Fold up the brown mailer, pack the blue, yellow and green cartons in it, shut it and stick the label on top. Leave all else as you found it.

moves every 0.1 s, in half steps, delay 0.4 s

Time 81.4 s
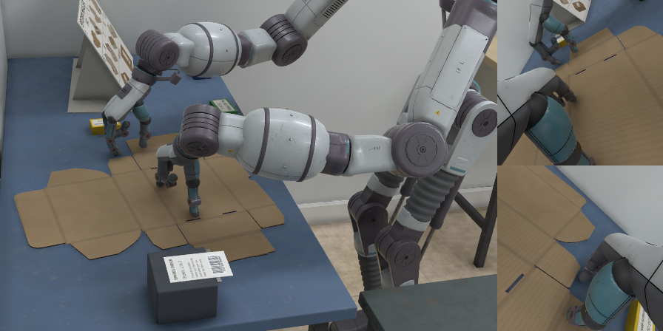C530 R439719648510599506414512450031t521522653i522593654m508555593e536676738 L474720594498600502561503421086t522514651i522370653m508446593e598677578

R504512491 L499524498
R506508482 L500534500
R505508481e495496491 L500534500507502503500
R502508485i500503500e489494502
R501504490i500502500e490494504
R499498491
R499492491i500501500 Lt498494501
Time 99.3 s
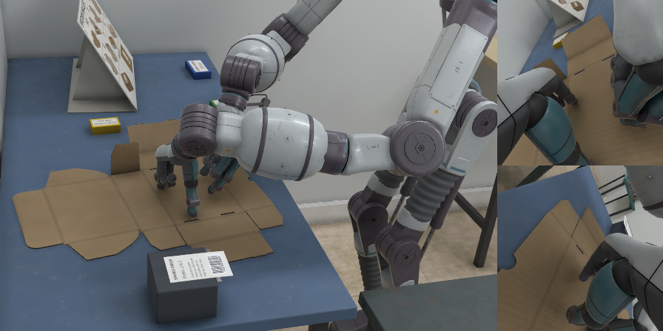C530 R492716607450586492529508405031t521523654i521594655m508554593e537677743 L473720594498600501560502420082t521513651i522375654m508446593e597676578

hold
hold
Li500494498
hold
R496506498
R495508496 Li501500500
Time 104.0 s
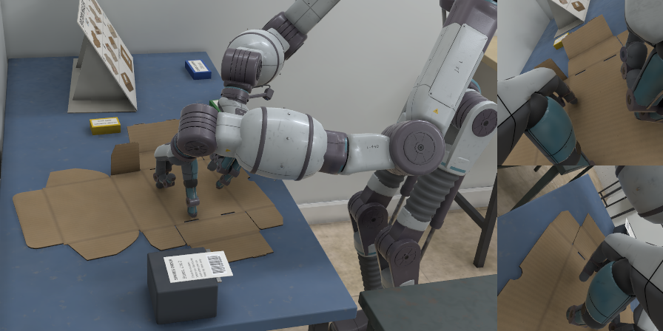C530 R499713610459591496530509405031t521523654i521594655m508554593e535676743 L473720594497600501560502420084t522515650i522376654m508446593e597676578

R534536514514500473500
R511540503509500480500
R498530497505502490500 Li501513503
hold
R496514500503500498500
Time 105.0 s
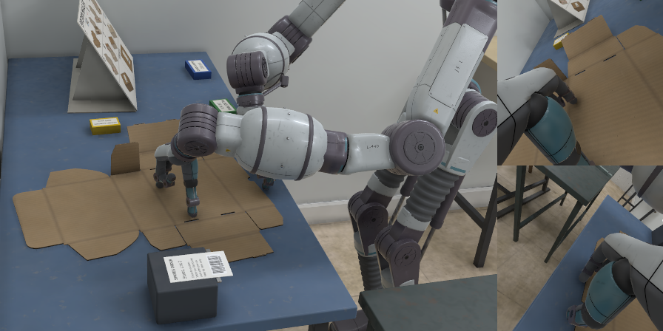C530 R522719620495599512533513407030t521523654i522592655m508554593e539679744 L473720595497600501560502420084t521515650i522376654m508446593e597676578

hold
hold
hold
Ri500501501
hold
hold
Ri500502501 Li502511502
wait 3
Li501513503
hold
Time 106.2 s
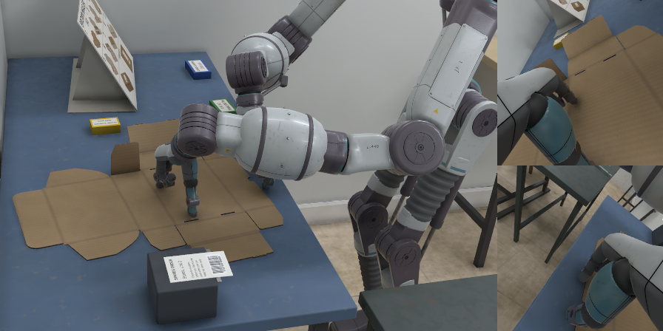C530 R522719620495599512533513407030t521523654i522593655m508554593e539679744 L473720595497600501560502420084t521515650i522376654m508446593e597676578

hold
hold
hold
Ri500503500
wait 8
R490514495 L508550497
R482512490 L511550498
R477512489 L512550500i502512503
R475510490 L513550499
R477506493i497504500
R480502494
R480496494i496505500
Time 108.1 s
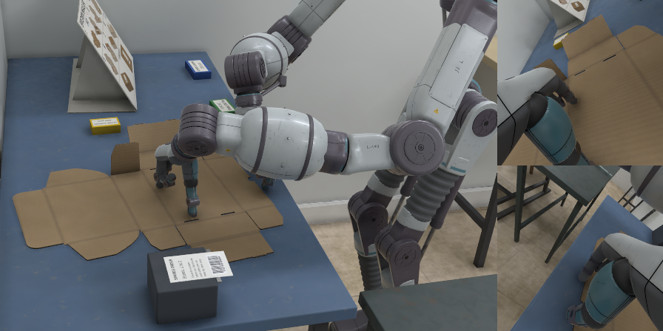C530 R521719620496599512534513407030t521523654i523592655m508554593e538678743 L473720595497600501560502420084t521515650i521376654m508446593e597676578

R478490490500504504500
R476484491496504509500i495505500 Li504512503
R476480491492504517500i492505500
R476476491486506527500
R475476490483506534500i491505499
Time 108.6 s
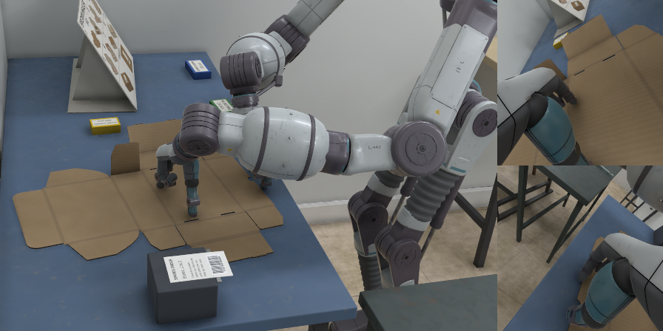C530 R520719619496599513536514408030t521523654i525592655m508554593e537678741 L474720595497600500560502420083t519514650i521376654m508446593e598676578

R469476488483506537500
R461480486484508538500
R454490486484508536500i492508500 Li504511503
R451498486487506532500
R447506483492506526500i492510501 L507552500
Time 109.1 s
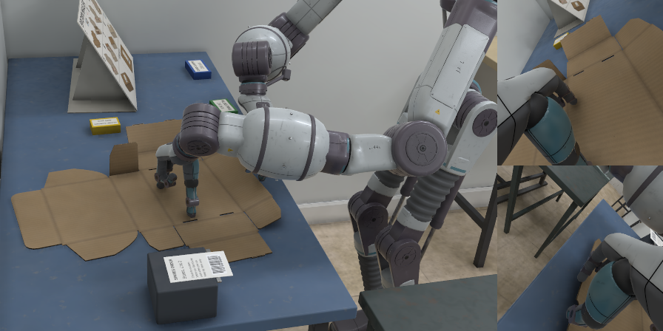C530 R519712618481598505535512407029t521523654i524591655m508554593e537677745 L474720594497600500560502420082t517514650i521377654m508446593e598676578

R442514479497506518500 L506552499i504510502
R438522475501504509500 L503552498t510496502i504509502
R435532474i493509500 L503552498
R438532472 Li503508502
R448534476501502502500i494502499 L508552497
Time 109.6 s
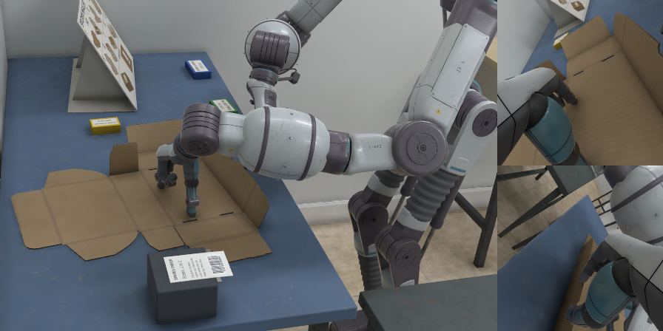C530 R511703614454588491530506405029t521523654i522591654m508554593e538677750 L474720594496600500560503420081t517514650i522377655m508446593e598676578

R460538480i494500499
R470536486i495499499 Li501508502
R477532489i495498498 Lt507495501i500508502
R474534492i495499499
R472540494i495500499 L506552499
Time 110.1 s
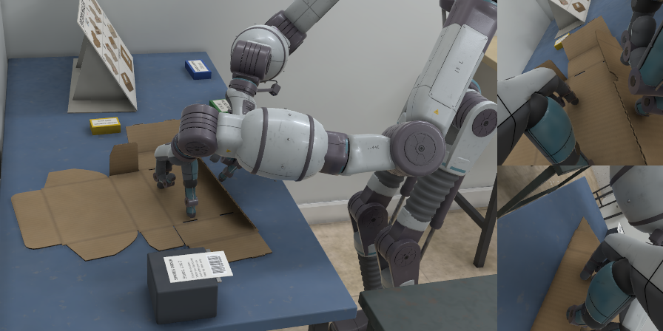C530 R497709609450586492529507405033t521523654i521599656m508554593e535676745 L473720594497600501560503420082t519515651i524378655m508446593e597676578

R472544496 Lt508496501i501508502
R473540498 Li501507501
Ri494503501 Li501506501
Li502506501
hold
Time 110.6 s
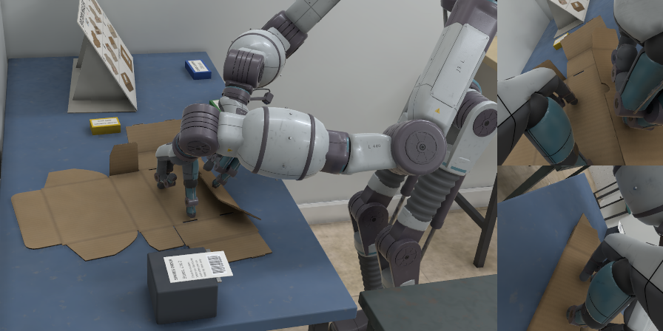C530 R494712606451586489530505405031t521523654i521593654m508554593e535676743 L473720594497600501560503420081t518513651i522377655m508446593e597676578

Ri494504501
Li502508502
Ri494505501 Li502509502
hold
Ri494506501 Li503510503
Li503511503
R469544500 L503542498
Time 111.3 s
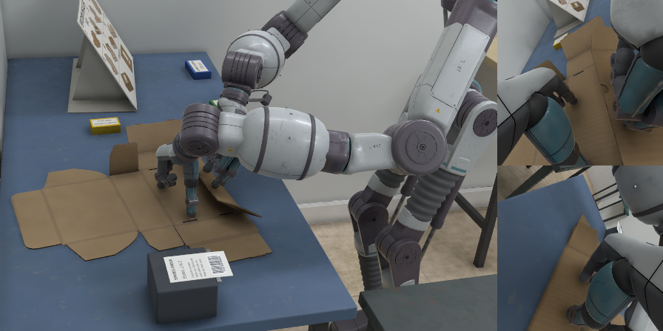C530 R494712605451586487531503405029t521523654i522591654m508554593e535676744 L474720594497600501560503420081t517513650i521377654m508446593e597676578

R466548498i494506501 L503534498
R466550498i493507501 L502530496
Ri493509501 Li502509502
R465550500i493511501 Li501507501
Ri493512501 L499532498t509497501i501505501
Ri492513501 Li501504501
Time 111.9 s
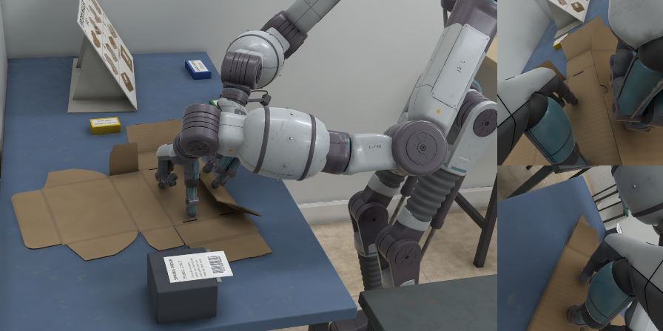C530 R494712605452587486532502405028t521523654i522589654m508554593e535676744 L474720594497600501560503420080t516513651i522379655m508446593e597676578

R466550502i492514501
Li500503501
Ri492515501 Li500502500
Ri492516501
Li500500499
Ri492517500 Li500501500
Li501503501
Ri492518500
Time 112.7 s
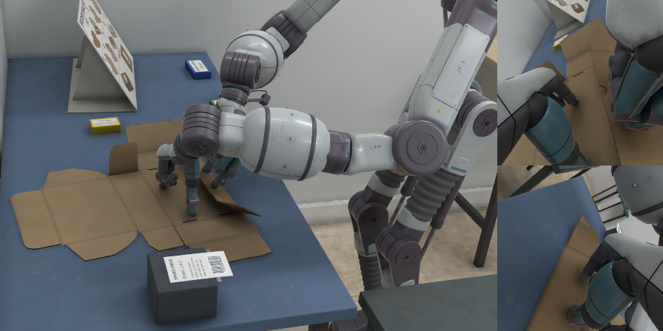C530 R494712605452587486532502405028t521523654i522589654m508554593e535675743 L474720594496600501560503420078t518512651i523381656m508446593e598676578

Ri492518500 Li501503501
Li501501500
Ri492519499
hold
Ri492520499 Li501500500
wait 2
Ri491520500 Li501501501
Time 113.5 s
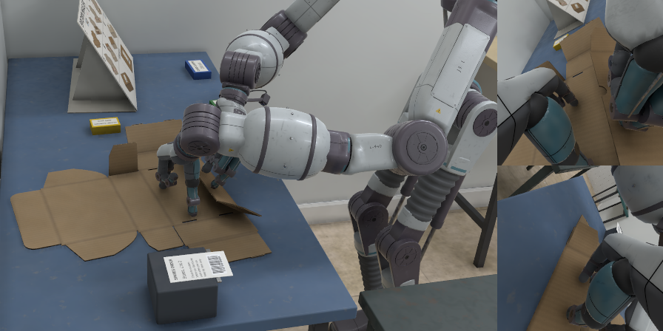C530 R494712605452587486532502405029t521523654i522591654m508554593e535675744 L474720595497600501560503420077t519511651i522381655m508446593e598676578

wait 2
Ri491521501 Li501501500
Li501500500
hold
Ri492520499 Li501500500
Li501499500
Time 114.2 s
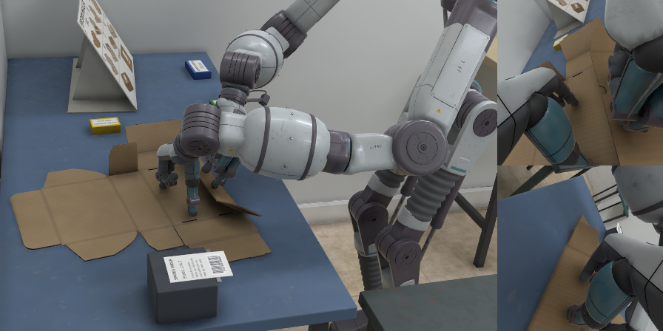C530 R494712605452587486532502405029t521523654i522592654m508554593e535675744 L474720595497600501560503420077t519511651i522381656m508446593e598676578

Ri492520498
hold
Li501499500
Li501498499
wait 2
Li501501501
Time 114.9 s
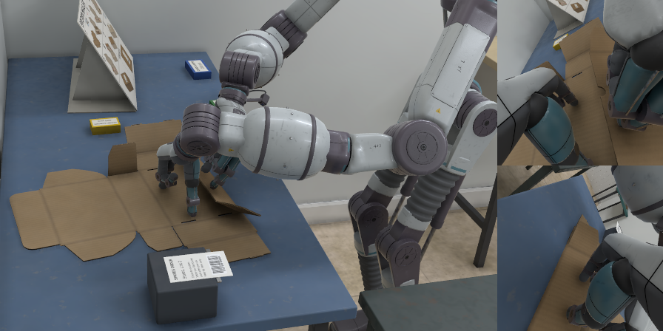C530 R493712605452586486532502405030t521523654i521593655m508554593e535675744 L474720595497600501560503420077t519511651i522380655m508446593e598676578

Li501503501
R478536499
R485522502 Li501500500
R495508503
R508496505i493515499
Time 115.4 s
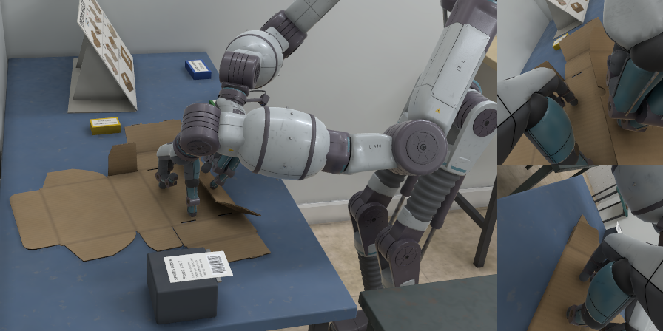C530 R493712605452586486532502405030t521523654i521593655m508554593e535675744 L474720595497600501560503420078t519511651i522379655m508446593e598676578

R523488507i494510499
R536484516i495500499
R545476531i496494499 Li498502500
R548470548502502499500i497490499
R530472557495508496500i497489499
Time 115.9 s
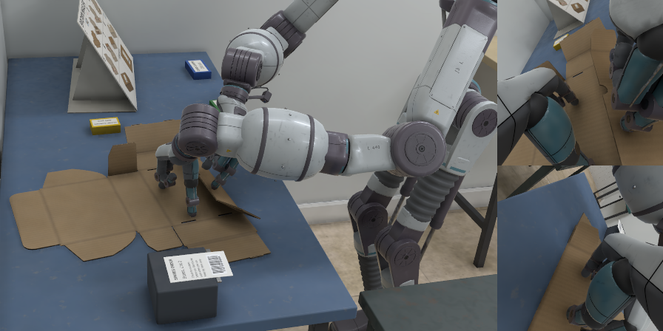C530 R494711607451586490530505405038t521523654i519608655m508554593e535676745 L473720594497600502559503420078t521512651i524380655m508446593e597676577

R506480560488518491500i500489500 Li498502500
R485488556482524490500i501491500
R475496551479524489500 Li498503500
R471500544479524489500 Li498503501
R468500543479524489500 Li499504501
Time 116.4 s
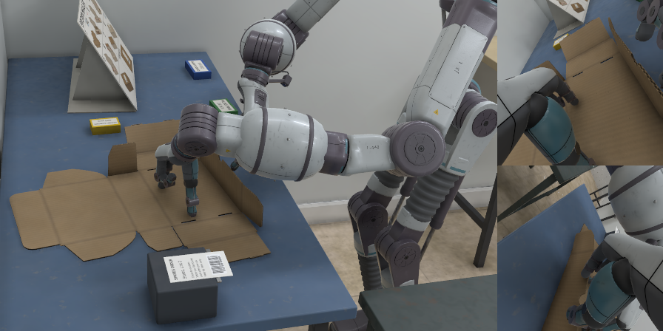C530 R505703617450586491527505404035t521523654i520602655m508554593e538677754 L473720594498600502559503420079t521512651i523379655m508446593e597676578

R468500543480524491500 Li499505501
R469500545480526491500e554518537
R469500545479526489500e556518534 Li499505501
R468500543479524489500 Li499505501
R468500543480524491500
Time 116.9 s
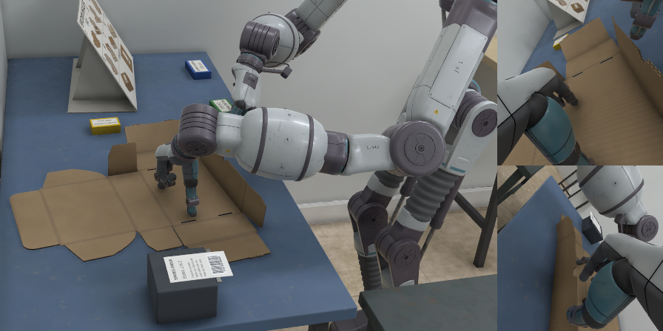C530 R499699631457589484504485401030t521523654i521594655m508554593e549681770 L473720594498600502559503419079t521512651i522380655m508446593e597676578

R470500542480526491500 Li499504501
R470500542480526491500
R470500539480524491500
R479502527487516494500 Li499503500
Li499502500
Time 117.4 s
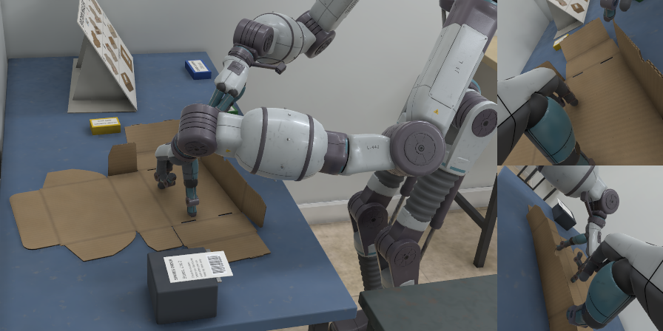C530 R491698643461589477479467408030t521523654i521594655m508554593e562684780 L473720594497600502559503419079t521512651i522380655m508446593e597676578

Li499501500
hold
R498504497
hold
R496504498500500500500 Li500501500
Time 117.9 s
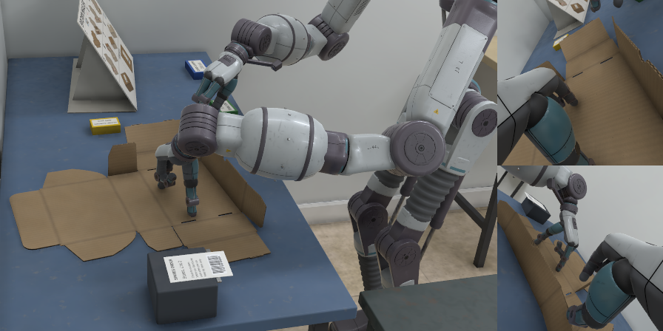C530 R486697652462588470462456418030t521523654i521594655m508554593e572687783 L473720594497600502559503419079t521512651i522380655m508446593e597676578

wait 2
R496508498
R493538497
R491570496
R492582498
R489570497502498499500
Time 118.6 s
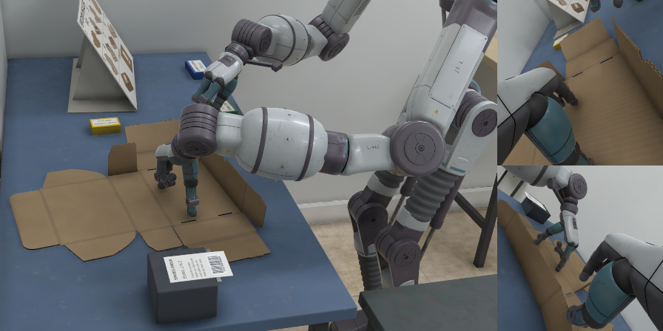C530 R486697651462588471462456418030t521523654i521594655m508554593e572687783 L473720594498600502559503420079t521512651i522380655m508446593e597676578

R468542489509488495500e461492486 Li500502500
R443514476515478491500e404472477
R437502463519472488500e374452475 Li500502500
R446506458519470486500e374446467 Li500502501
R460506450518470484500 Li500503501
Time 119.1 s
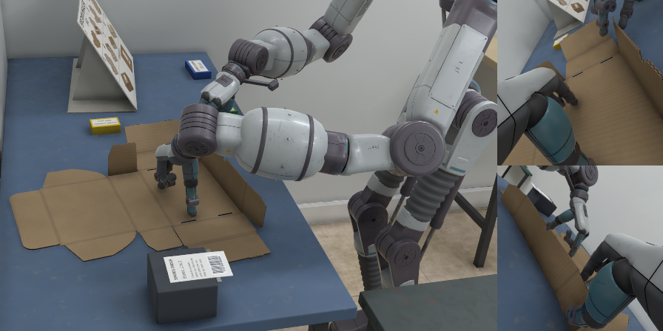C530 R484712651462588471463457418030t521523654i521594655m508554593e574688783 L473720594498600502559503420079t521512651i522379655m508446593e597676578

R472506440517468485500t500501499
R488502432514468484500 Li500504501
R501502429514468484500
R519504432513468483500
R533504440511470484500
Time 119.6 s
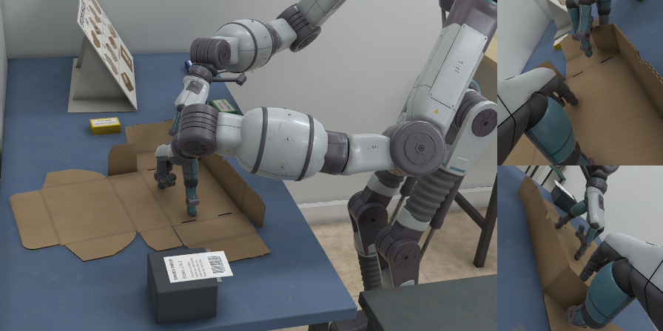C530 R472714642478595478481474405031t521522654i521594655m508554593e546677774 L473720594498600502559503420079t521512651i522380655m508446593e597676578

R545506451510470482500t500502500
R552508463510468482500 Li500503500
R556508477507468481500
R552508489506472482500
R531508497504482488500 Li499503501
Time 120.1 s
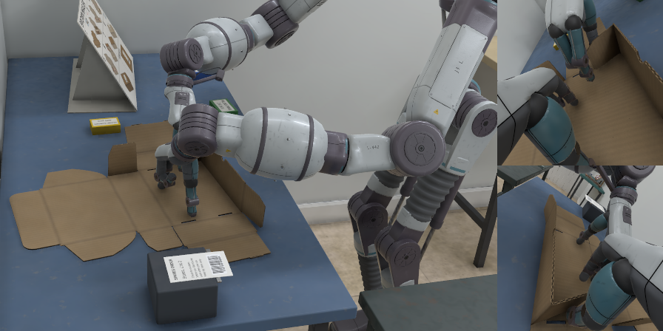C530 R476715625497599487507487401031t521522653i521594655m508554593e529669754 L473720594498600502559503420079t521512651i522380655m508446593e597676578

Li499504501
hold
Rt501501501 Li500505501
hold
hold
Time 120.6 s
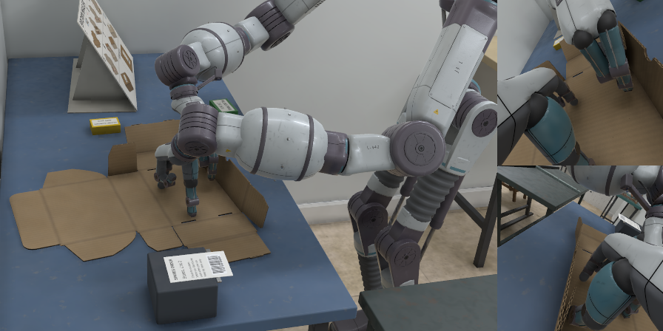C530 R490716620513599494531491405030t521523653i521594655m508554593e526667743 L473720594498600502560503420079t521512651i522379655m508446593e597676578

hold
R481486500499508503500t501499500i500501500 L504530500t502488504i499507502
R469468500498514508500t501495500i500504500 Lt501486503i499506500
R474466500498512508500t501490500i500507500 Lt501483502i500507499
R489476497t501486499i500509500 Li500508499
R492476495500502500500t501483499i500510500 Lt501482502i500512500
